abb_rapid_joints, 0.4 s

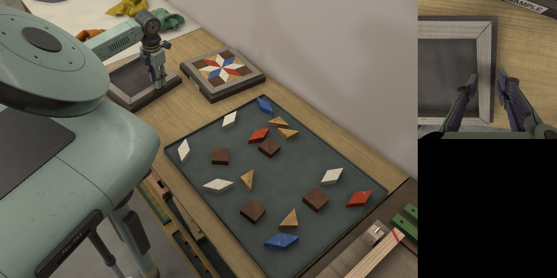R joints -82 103 80 98 75 98 -8, 659 258 70, 0 0 -100, -18 -98 0, 36. Torso joints 610. Base. Camera -65 -473 882, 54 36 -76, 55 -83 -1
MoveAbsJ [-81.6,103.4,79.8,98.1,75.3,97.8,-8.4], vmax, fine, tool0;
g_MoveTo 36.0;
Set_torso [609.9];
Set_base [0.0,0.0,0.0];

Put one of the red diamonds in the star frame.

MoveAbsJ [-77.5,106.3,77.4,106.9,70.8,96.7,-22.4], vmax, fine, tool0;
g_MoveTo 52.6;
